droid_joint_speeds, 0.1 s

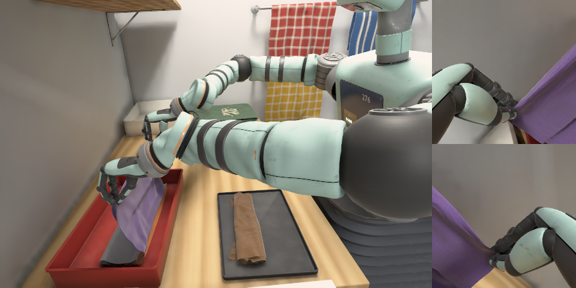R joints 96 46 -78 94 57 -84 109, 675 -82 963, 38 -2 -92, 92 -5 38, 0, tips 11 28 104, 17 38 104, 5 41 105. L joints 98 63 -87 96 54 -57 94, 690 185 963, 37 -2 -93, -93 5 -37, 0, tips 12 -33 105, 19 -42 105, 4 -41 105. Torso joints 182. Base. Camera 491 589 1258, -1 -90 -43, -100 3 -5

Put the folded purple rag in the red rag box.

[-0.08, -0.10, -0.03, -0.19, -0.28, 0.14, 0.00, 1.00, 0.000, 0.000, 0.000, 0.000, 0.000, 0.000, 0.000, 0.000, 0.000, -0.15, -0.13, 0.05, -0.21, -0.31, 0.18, 0.05, 1.00, 0.000, 0.000, 0.000, 0.000, 0.000, 0.000, 0.000, 0.000, 0.000, 0.000, 0.000, 0.000, 0.00]
